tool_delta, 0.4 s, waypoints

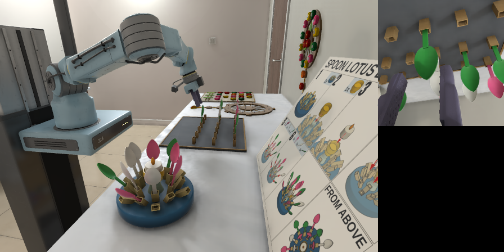R 37 198 875, 33 94 -7, 22 0 98, 40. Camera 315, -1 33 94, 100 4 0

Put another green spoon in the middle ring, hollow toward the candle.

R500498544500500499500
